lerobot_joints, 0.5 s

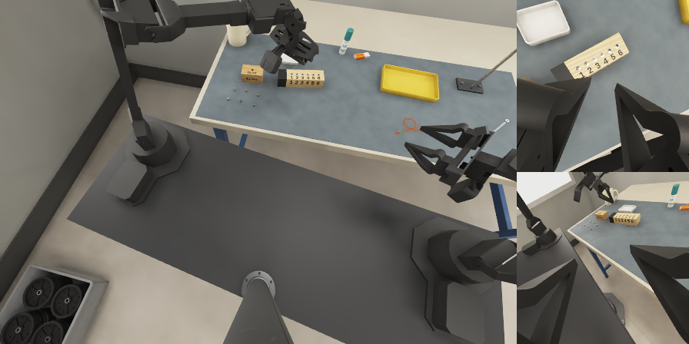R joints 47 -48 149 53 19 126, 219 -220 217, 41 83 -38, 88 -46 -6, 66. L joints 44 18 83 -7 54 -158, 455 112 140, 38 -24 -89, -43 -90 5, 30. Camera -152 21 630, 37 14 -92, 36 -93 0
{"right_j1.pos": 47.1, "right_j2.pos": -48.2, "right_j3.pos": 149.3, "right_j4.pos": 53.0, "right_j5.pos": 19.4, "right_j6.pos": 125.7, "right_grip.pos": 100, "left_j1.pos": 44.4, "left_j2.pos": 17.8, "left_j3.pos": 82.6, "left_j4.pos": -7.0, "left_j5.pos": 53.6, "left_j6.pos": -157.8, "left_grip.pos": 46}

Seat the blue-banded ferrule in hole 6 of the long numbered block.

{"done": true}
